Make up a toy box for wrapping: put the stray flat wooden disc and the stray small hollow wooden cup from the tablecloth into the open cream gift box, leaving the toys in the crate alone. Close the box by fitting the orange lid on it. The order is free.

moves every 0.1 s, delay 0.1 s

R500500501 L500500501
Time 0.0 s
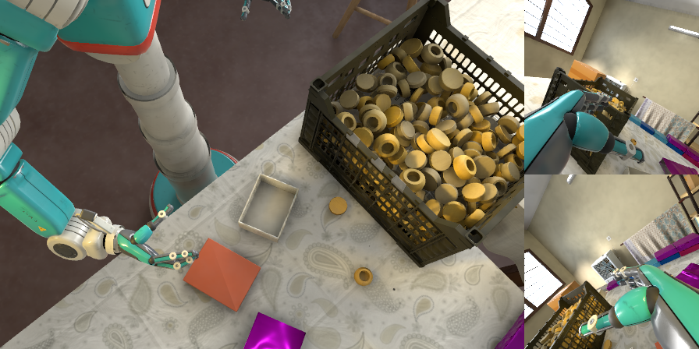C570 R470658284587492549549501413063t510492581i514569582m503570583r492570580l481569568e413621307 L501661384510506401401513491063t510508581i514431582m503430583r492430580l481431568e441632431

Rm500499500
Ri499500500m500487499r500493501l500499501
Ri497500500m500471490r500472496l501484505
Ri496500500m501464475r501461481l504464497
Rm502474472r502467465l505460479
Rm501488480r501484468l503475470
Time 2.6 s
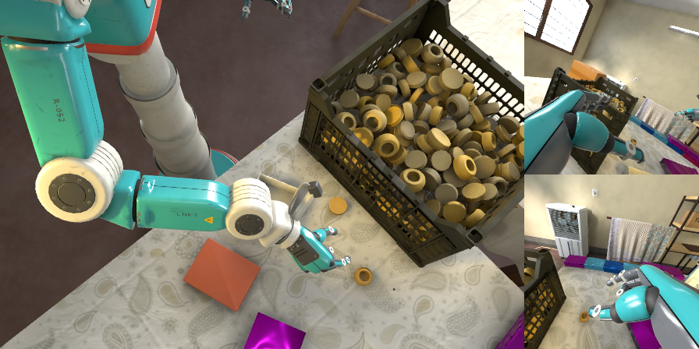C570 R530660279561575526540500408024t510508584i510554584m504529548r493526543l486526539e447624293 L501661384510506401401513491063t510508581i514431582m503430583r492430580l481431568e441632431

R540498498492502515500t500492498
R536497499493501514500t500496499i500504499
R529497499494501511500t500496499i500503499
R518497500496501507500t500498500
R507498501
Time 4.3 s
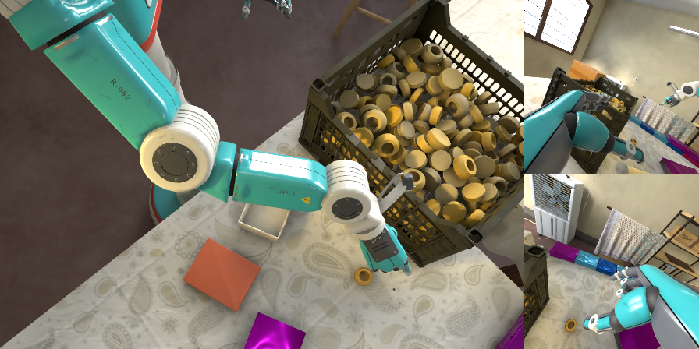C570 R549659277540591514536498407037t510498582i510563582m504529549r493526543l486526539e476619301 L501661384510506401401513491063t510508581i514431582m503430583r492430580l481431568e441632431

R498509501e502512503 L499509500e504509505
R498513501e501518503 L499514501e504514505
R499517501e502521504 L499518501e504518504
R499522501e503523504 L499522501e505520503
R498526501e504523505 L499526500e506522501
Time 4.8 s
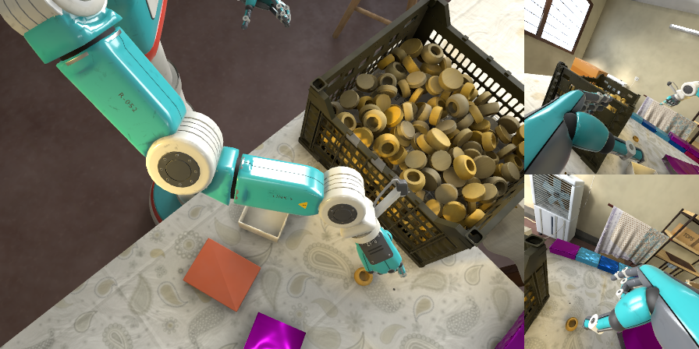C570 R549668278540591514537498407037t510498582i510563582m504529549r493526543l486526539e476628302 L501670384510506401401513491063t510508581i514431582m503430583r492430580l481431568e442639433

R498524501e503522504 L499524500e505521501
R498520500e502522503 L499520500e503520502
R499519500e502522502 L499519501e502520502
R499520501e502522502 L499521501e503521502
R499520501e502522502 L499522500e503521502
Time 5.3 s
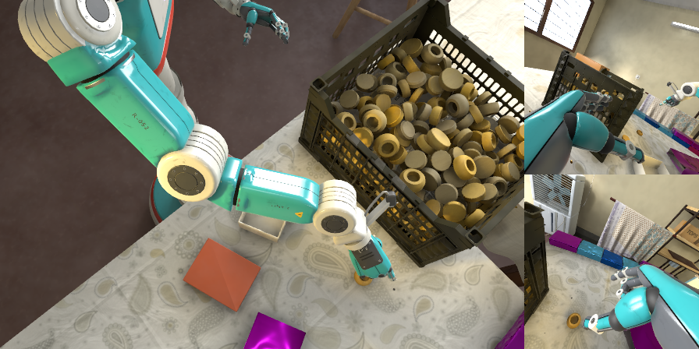C570 R549679277540591514537498407037t510498582i510563582m504529549r493526543l486526539e476638303 L501681384510506401401513491063t510508581i514431582m503430583r492430580l481431568e444648433

R498521501e502522502 L499522500e503521501
R498520501e502522502 L499520501e502520502
R498520501e502522502 L499520501e503520502
R499520500e502521502 L499520500e503520502
R499519500e502521501 L499519500e502520502
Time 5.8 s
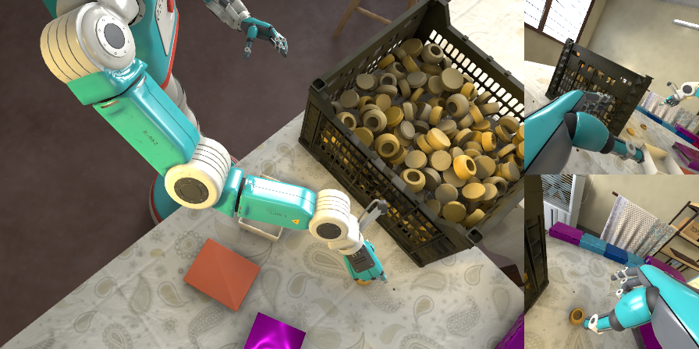C570 R549692278540591514537498407037t510498582i510563582m504529549r493526543l486526539e477653304 L501693384510506401401513491063t510508581i514431582m503430583r492430580l481431568e445661434

R499519501e502522502 L499520501e502520501
R498519501e502522502 L499520501e502520501
R498520501e502521502 L499520500e503520501
R499519500e502521501 L499519500e503519502
R499518500e502522501 L499519500e503520502
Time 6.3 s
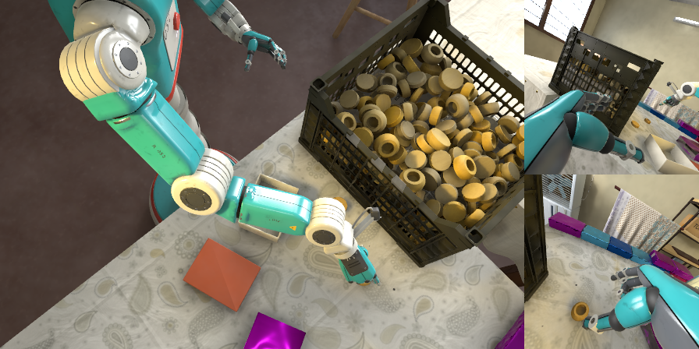C570 R549702278540591514537498407037t510498582i510563582m504529549r493526543l486526539e477663305 L501703384510506401401513491063t510508581i514431582m503430583r492430580l481431568e446669435

R499519501e502522502 L499521500e503520502
R498519501e502522502 L499520501e503520501
R498519500e502521502 L499519501e502519502
R499519500e502521502 L499519500e503519502
R499519501e502522502 L499519500e503520502
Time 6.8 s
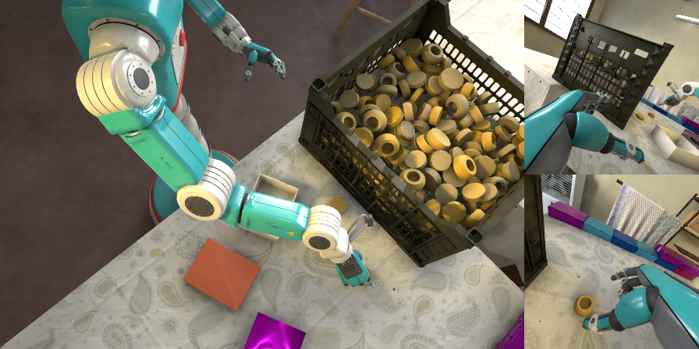C570 R549712277540591514536498407037t510498582i510563582m504529549r493526543l486526539e477675305 L501714384510506401401513491063t510508581i514431582m503430583r492430580l481431568e447680436

R499518501e502523502 L499519500e503520502
R499516501e502523502 L499516501e502519504
R499511500e502520502 L499512501e502515505
R498506500e502513503 L499507500e503509504
L499503500
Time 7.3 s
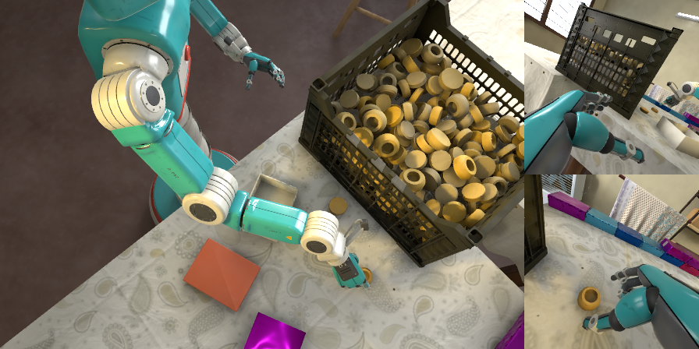C570 R549721277540591514537498407037t510498582i510563582m504529549r493526543l486526539e477688307 L501723384510506401401513491063t510508581i514431582m503430583r492430580l481431568e447690438

hold
hold
hold
R505509500
R509517499
R508519499
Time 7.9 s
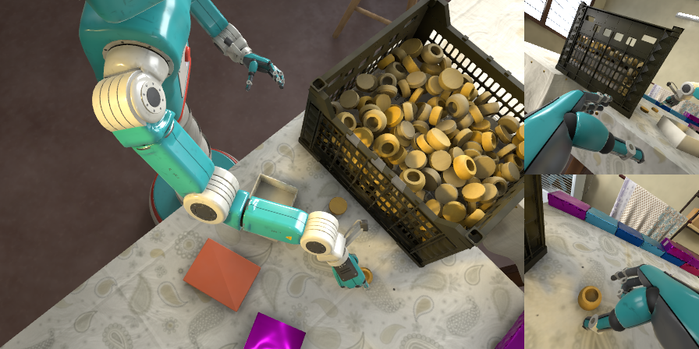C570 R550722277540591514537498407037t510498582i510563582m504529549r493526543l486526539e478687307 L501723384510506401401513491063t510508581i514431582m503430583r492430580l481431568e448690438

R505518500499500500500
R501517500
R499514500
R498508501
R498502501
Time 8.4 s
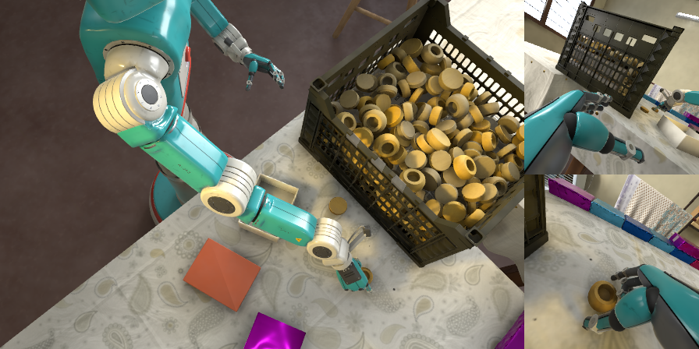C570 R553732277540591513537497407037t510498582i510563582m504529549r493526543l486526539e486682309 L501723384510506401401513491063t510508581i514431582m503430583r492430580l481431568e448690438

hold
Rt500505500i501494500
Ri500494500
Ri500494500
Rt499505500i500494500
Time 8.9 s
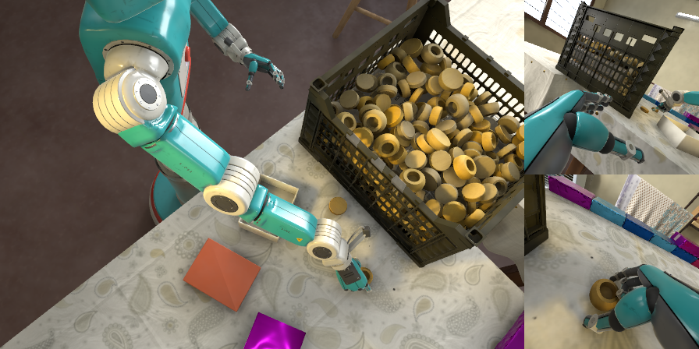C570 R553733277540591513537497407033t511500582i510559583m504529549r493526543l486526539e486681309 L501723384510506401401513491063t510508581i514431582m503430583r492430580l481431568e448690438

Rt499505500i500494500
Rt499505500i500495500
Rt499505500i500495500
Rt499505500i500495500
Rt499505500i500495500
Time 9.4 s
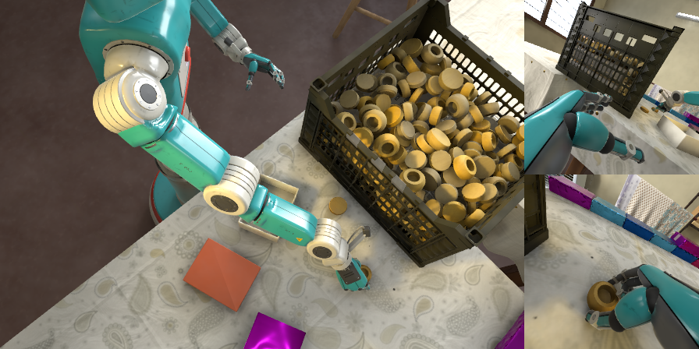C570 R553733277540591513537497407026t511504582i510551583m504529549r493526543l486526539e486681309 L501723384510506401401513491063t510508581i514431582m503430583r492430580l481431568e448690438

Rt499504500i500497500
Rt499512499i501491498m500500499r500500499l500500499
Rt500519498i502484496m500500498r500500498l500500498
Rt500521497i502483495
Rt500521496i502482495m500500498r500500498l501500498
Rt500521496m500500498r500500498
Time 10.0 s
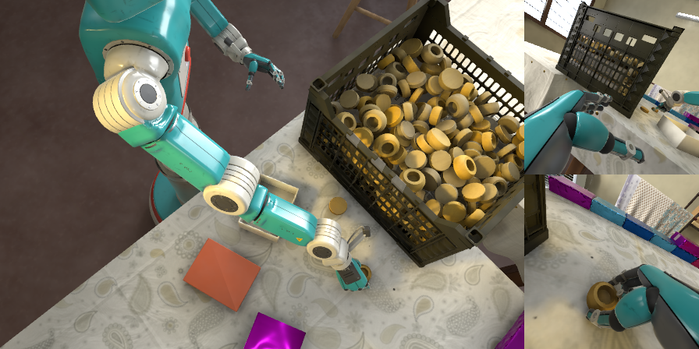C570 R553733277540591513537497407023t511506582i510548582m504529547r493526542l486526538e486681309 L501723384510506401401513491063t510508581i514431582m503430583r492430580l481431568e448690438

Rm500500498l501500498
Rm500500498r500500498
R498497500
R498487500
R498476501500499500500t499514498i502486497m500500498r500501498l500500499
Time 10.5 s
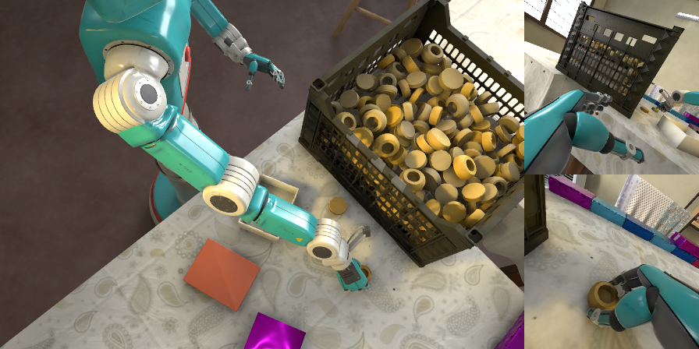C570 R553731277540591513537497407022t511507582i509549583m504529544r494526539l487526535e485683309 L501723384510506401401513491063t510508581i514431582m503430583r492430580l481431568e448690438

R492467507500496500500t499508499i502491498r500501499
R484465514500493500500l500501500
R474474523500488500500t501510499i502490498m500501500r500501500l500501500
R467487530500484500500t501513499i501488498m500501500
R464496534500482500500t502515499i502487497m500501499r500501499l500501499
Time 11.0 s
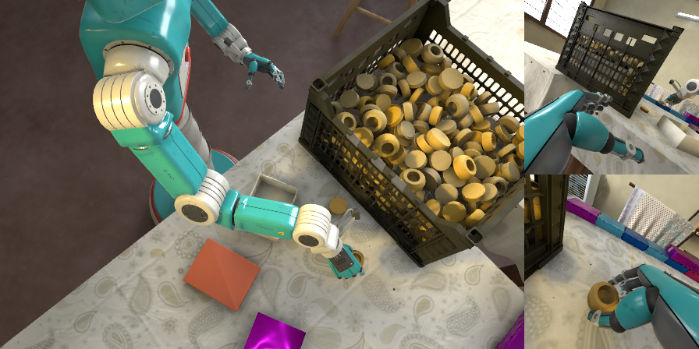C570 R545718284537591518549497413023t510506582i510549583m504529543r494527538l486526535e473690307 L501723384510506401401513491063t510508581i514431582m503430583r492430580l481431568e448690438

R463499534500481500500t502517498i502485496
R463500534500481499500t502518497i502483495
R463500534501481499500t502520496i502481494e459500494
R463500534501481500500
R463500534500481500500
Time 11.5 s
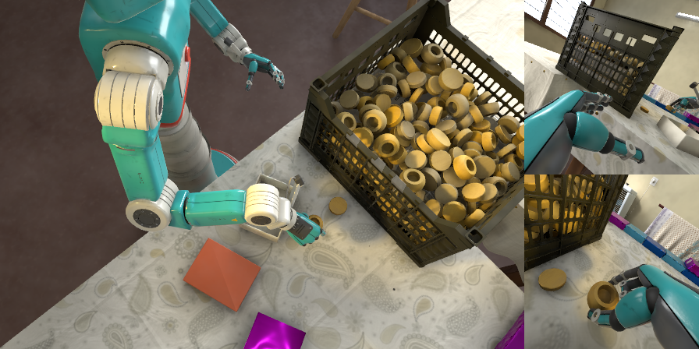C570 R523718304528591531577498436022t511507582i511549583m504530542r494528537l486527534e445694304 L501723384510506401401513491063t510508581i514431582m503430583r492430580l481431568e448690438

R464500534500482500500
R466500532501483500500
R472500526501485500500
R479500520500489500500
R488500512500494500500t502517498i501484496
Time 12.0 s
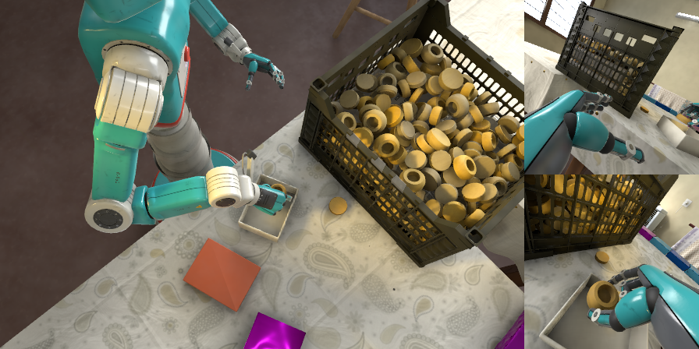C570 R507718319518591537592498460022t511507582i511549583m504530542r494528537l486527534e431690303 L501723384510506401401513491063t510508581i514431582m503430583r492430580l481431568e448690438

Rt502511499i500490498
Rt502509499i500491498
R499500500t501509499m500500501
R499501500t500509499
R499508499m500499501r500500501l500500501
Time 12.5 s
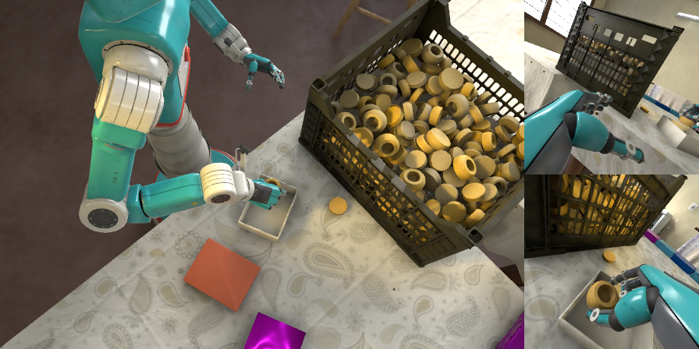C570 R506718320517591538593498462023t512506582i510549583m504530542r494528537l486527534e430690303 L501723384510506401401513491063t510508581i514431582m503430583r492430580l481431568e448690438

R499517498
R499522499
R499523500
R500521500
R500518500t499508500i501493499
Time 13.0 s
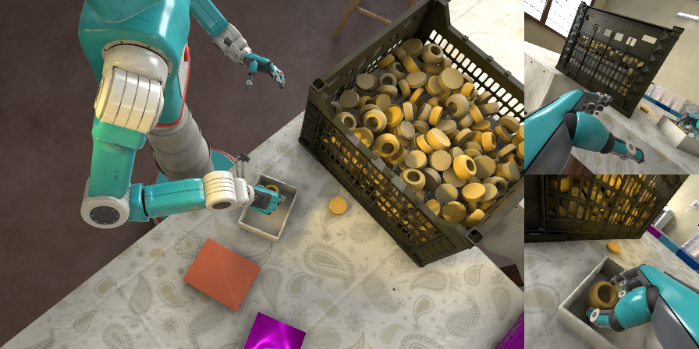C570 R506728320517591538593498462023t512506582i510549583m504529543r494528538l486527535e430691305 L501723384510506401401513491063t510508581i514431582m503430583r492430580l481431568e448690438

R499510500t499503500i500497500
R499503500t500499500i500501500
Rt501497500i500503500
Rt501495500i500505500
Rt499492500i500510500m500500503r500500501l500500501
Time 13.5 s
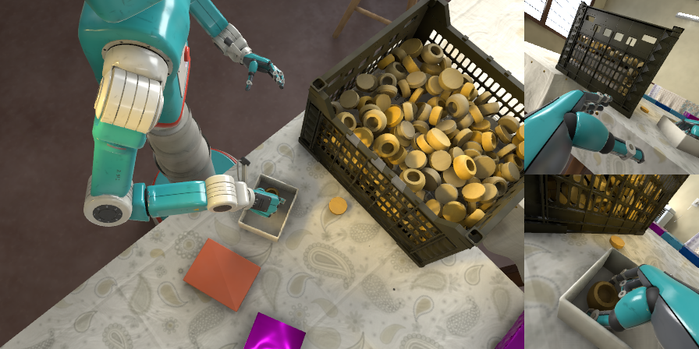C570 R506732319517591538593498462027t512504582i510553583m504529543r494528538l486527535e430692307 L501723384510506401401513491063t510508581i514431582m503430583r492430580l481431568e448690438

Rt498492500i500508500m500500504r500500502l500500502
Rt497494500m500500504r500499504l500499503
Rt498499500m500500503
Rm500500502r500500501l500500501
Rt498502499r500499502l500499502
Rt498503499m500500501
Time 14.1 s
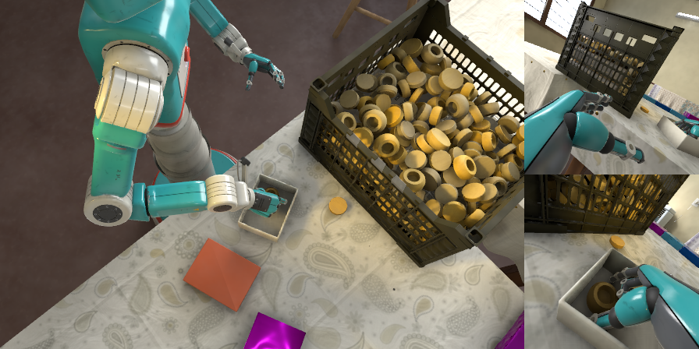C570 R506732320517591538592498462038t510496582i510560583m504529548r494527542l486527538e430692307 L501723384510506401401513491063t510508581i514431582m503430583r492430580l481431568e448690438

hold
R499499500t499504500
R499491500
R499480500
R501470500
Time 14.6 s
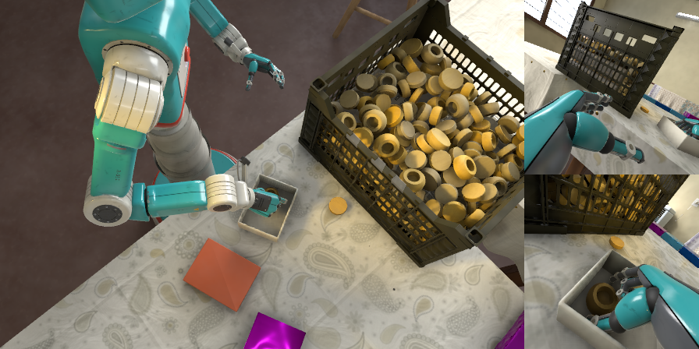C570 R506729320517591538593498462034t509501582i510560583m504529549r494526544l486525540e430691306 L501723384510506401401513491063t510508581i514431582m503430583r492430580l481431568e448690438

R505465500t500499500i500501500
R519474497500499500500
R535489493499498500500i500502500
R543500491t501499500
R544504491499498500500t501498500
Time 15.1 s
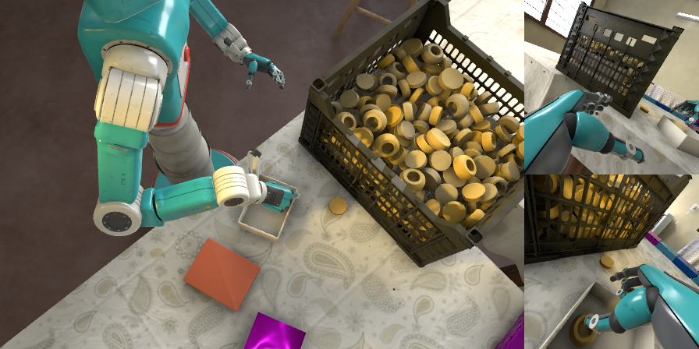C570 R514718318517591538593498463035t509500582i509562583m504529549r494526544l486525540e439692302 L501723384510506401401513491063t510508581i514431582m503430583r492430580l481431568e448690438

R541504492499498500500
R538503492i500501500
R531503494499499500500
R524502496
R513501497
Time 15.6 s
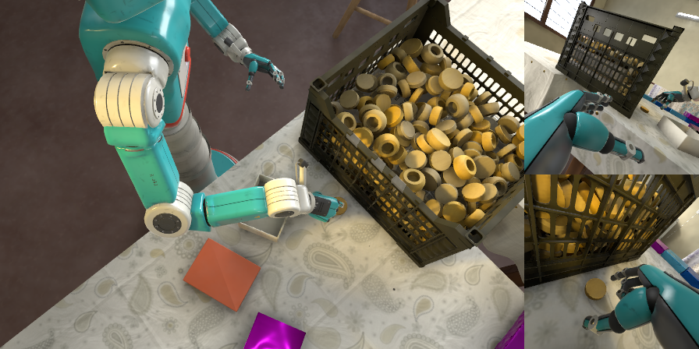C570 R536721314515592536594498466038t510498582i509563583m504529549r494526544l486525540e462692302 L501723384510506401401513491063t510508581i514431582m503430583r492430580l481431568e448690438

R504500499
hold
hold
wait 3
R499500499
hold
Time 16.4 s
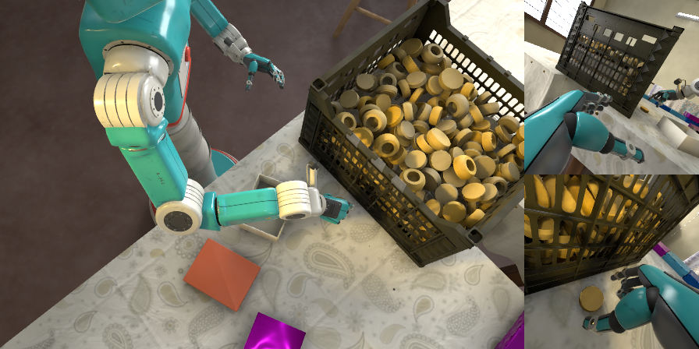C570 R539721313515592536594498466038t510498582i509564583m504529549r494526544l486525540e463692303 L501723384510506401401513491063t510508581i514431582m503430583r492430580l481431568e448690438

hold
hold
R503508503
R506516505
R506519504
R503518502
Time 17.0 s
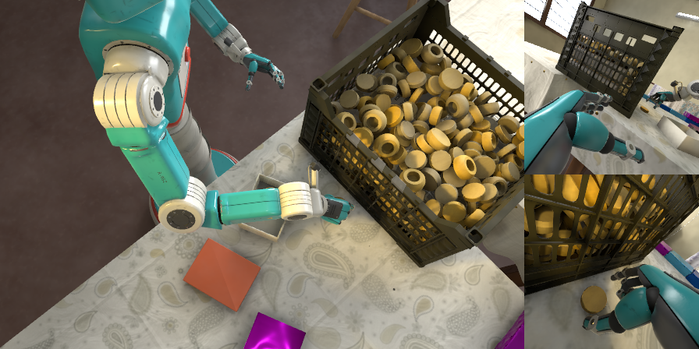C570 R540725314515592536594498466038t510498582i509564583m504529549r494526544l486525540e464692304 L501723384510506401401513491063t510508581i514431582m503430583r492430580l481431568e448690438

R501516501499500500500
R500514501
R499508500
hold
R499500500
